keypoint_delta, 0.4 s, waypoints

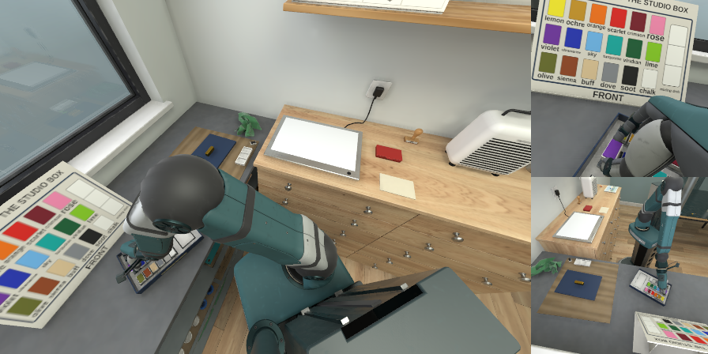R -456 670 110, -32 86 -40, -78 0 62, 15, tips 15 26 124, 16 67 125, 6 44 65. Base. Camera 710, 0 81 59, 100 0 0

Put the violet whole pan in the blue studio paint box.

R500504499489500509512500490t500505499i500495499m500500500
